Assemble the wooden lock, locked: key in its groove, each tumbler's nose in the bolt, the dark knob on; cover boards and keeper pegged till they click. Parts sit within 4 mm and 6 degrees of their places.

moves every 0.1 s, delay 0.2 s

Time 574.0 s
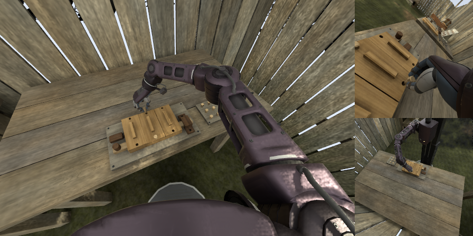C555 R459615343500600500409500459012t512527604i520551605m505551605r492534551l482534546e530557315

R499505499
hold
hold
hold
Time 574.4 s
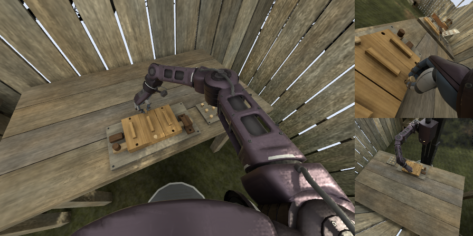C555 R460617343500600501409500459012t512527604i520551605m505551605r492534551l482534546e530559315

R501502500t501510498i500495499m500495499
R503505500t501517494i499492497m500492496r499501499
R503508500t502522492i498489496m500490495r499500498l500500498
R501509500m499489495
R500507500r500501498
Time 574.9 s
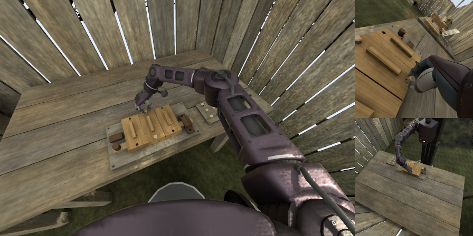C555 R460618343500600501409500459009t512528604i520550605m505550605r492535551l482534546e531560315

Rr500501498l500501498
hold
hold
Rt501510497i499495498m501495498
Rt500499500i500499500m500499500r500500501l500499501
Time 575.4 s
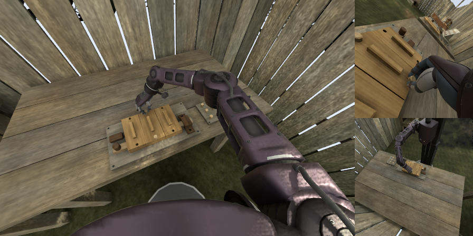C555 R460620343500600501409500459008t512529604i520549605m504550605r491535548l481535543e530561315

Rt500498500i500502500m500502500
Rt500496500i500504500m499504500
Rt500496500i500505500m500505500
hold
Rm500501500
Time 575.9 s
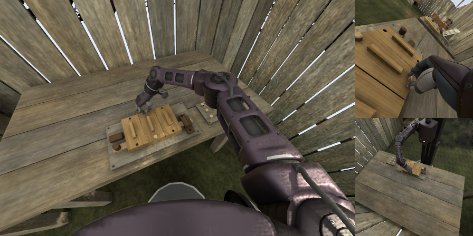C555 R460621343500600501409500459013t512526604i520552605m504552605r491535549l481534544e530561315

Ri500501500m500501500r500500502l501500501
Rt501499500i500501500m501501500r500498503l501500503
Rr500498503
R499493499r500498503
R498481498r500500502l500500501
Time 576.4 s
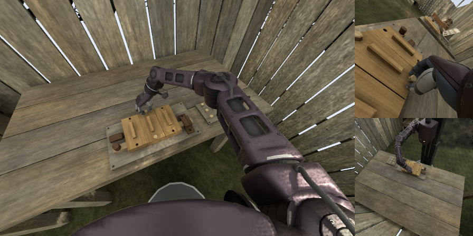C555 R460621343500600501409500459020t512523604i520556605m504556605r491535550l482534545e530561314

R497478498t500504500i500495500m501496500r500501503l500499503e500485502
R498485498e500487501
R499494499t500504500i500495500m500496500e498495501
Rt500504500i500495500m500495500r500500501
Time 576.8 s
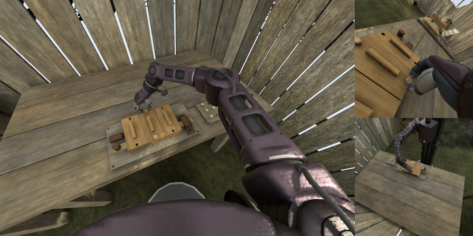C555 R460615343500600501409500459020t513523604i520555605m505556605r492533554l482534548e531558315

R499499499i500495500
Rt500503500i500495500m500495500
R499500498t500504500i500494500m500495500
R500501499t500504500i500494500m500495500
